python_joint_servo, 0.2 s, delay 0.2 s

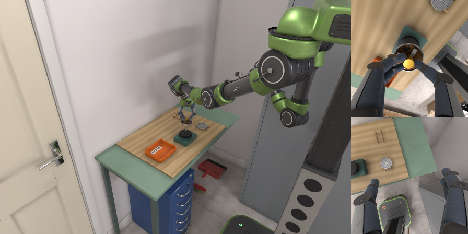R joints 33 -10 133 46 -104 75, 443 -342 1134, 50 -17 -85, -20 -98 8, 126, tips 0 -75 146, 12 74 147, -12 74 147. L joints -22 46 39 31 -111 53, 605 -48 1028, 0 1 -100, -90 -44 0, 17, tips 0 18 145, 12 -15 147, -12 -16 146. Torso joints 812. Base. Camera -57 962 1795, 50 -68 -53, -80 -60 2
right.servo_j([0.572, -0.183, 2.320, 0.797, -1.812, 1.306])
right.gripper.move(0.126)
right.move_thumb(0.000, -0.075, 0.146)
right.move_index(0.012, 0.074, 0.147)
right.move_middle(-0.012, 0.074, 0.147)
left.servo_j([-0.386, 0.803, 0.680, 0.536, -1.942, 0.922])
left.gripper.move(0.017)
left.move_thumb(0.000, 0.018, 0.145)
left.move_index(0.012, -0.015, 0.147)
left.move_middle(-0.012, -0.016, 0.146)
torso.move(0.812)
base.move(0.000, 0.000, 0.000)

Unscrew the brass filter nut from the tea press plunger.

right.servo_j([0.573, -0.183, 2.320, 0.797, -1.812, 1.305])
left.servo_j([-0.356, 0.565, 1.102, 0.689, -1.558, 1.736])
left.gripper.move(0.001)
left.move_thumb(0.000, 0.006, 0.140)
left.move_index(0.012, -0.007, 0.144)
left.move_middle(-0.012, -0.007, 0.143)
